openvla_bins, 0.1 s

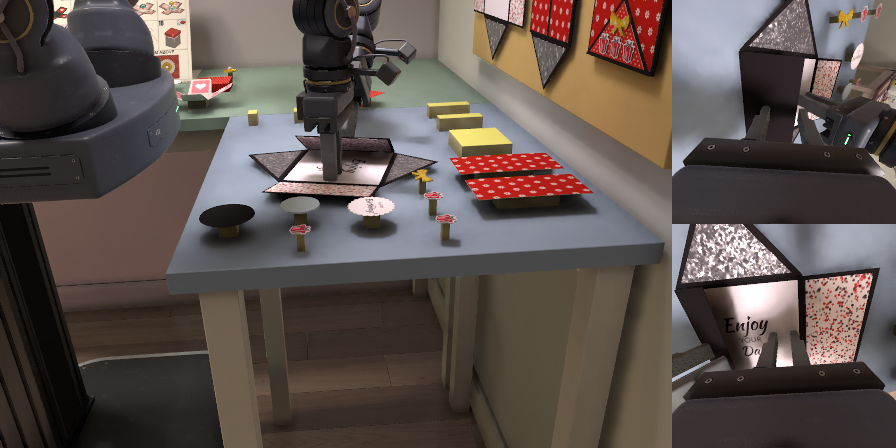R -5 -81 871, 4 90 43, -23 42 -87, 18. L 14 -148 933, -12 96 -23, -20 -25 -95, 40. Camera 313, -4 -90 -43

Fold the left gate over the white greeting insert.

128 128 128 128 128 128 43 128 131 129 128 128 128 93
